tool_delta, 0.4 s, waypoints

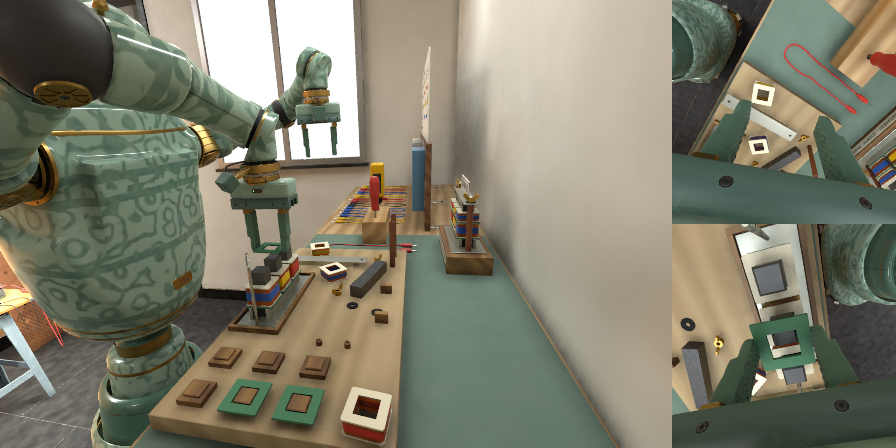R -137 203 571, 0 100 0, -97 0 22, 49. L -44 62 887, 1 100 0, 99 -1 15, 60. Base. Camera 348, -2 29 96, 100 7 0

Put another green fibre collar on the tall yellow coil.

R500500514500500500498 L500500500 B500500500
